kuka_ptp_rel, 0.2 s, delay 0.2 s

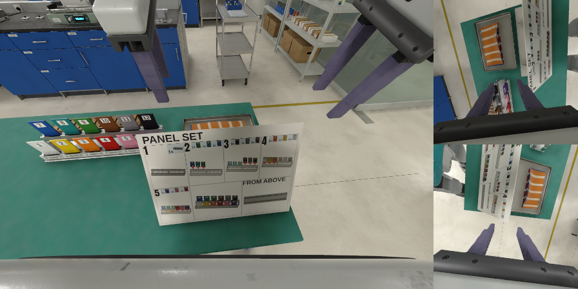R joints 144 51 -112 114 -61 90 -38, 399 -218 361, 20 3 -98, 97 11 20, 60. L joints 127 31 -97 101 -71 93 -15, 454 119 356, 24 3 -97, -96 -11 -24, 60. Torso joints 396. Base. Head 0 52. Camera 145 0 538, 62 0 -79, 0 -100 0

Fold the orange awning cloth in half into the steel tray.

R: PTP_REL {A1 -0.01, A2 0.03, A3 -0.01, A4 0.08, A5 -0.03, A6 -0.04, A7 0.05}
L: PTP_REL {A1 2.00, A2 2.15, A3 1.37, A4 5.66, A5 2.55, A6 0.31, A7 3.87}
